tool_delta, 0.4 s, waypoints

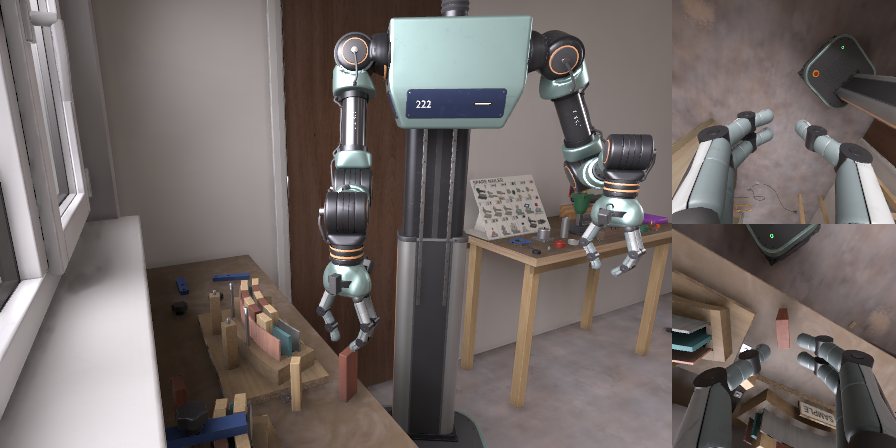R 17 389 691, 0 100 0, 84 0 -54, 29, tips 0 -24 146, 12 22 146, -12 22 146. L 566 303 825, 0 100 0, -61 -1 80, 23, tips 0 21 145, 12 -19 146, -12 -19 146. Base. Camera 1320, 0 25 97, 100 1 0

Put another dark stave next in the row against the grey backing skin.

R500500531500500500495t500505499i500497499m500497500 L500500500500500500501t500501500i500500500m500500500
